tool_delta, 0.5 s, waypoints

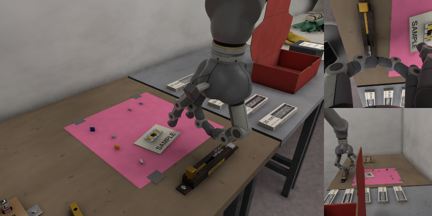R 109 322 451, -4 100 4, -65 -6 76, 0, tips 0 -12 157, 30 95 176, 0 10 159, -30 95 176. Base. Camera 379, 0 49 87, 100 0 0

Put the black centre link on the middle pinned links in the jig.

R493480508502500489500t500512493i500500500m500481488r500500500 B500500500
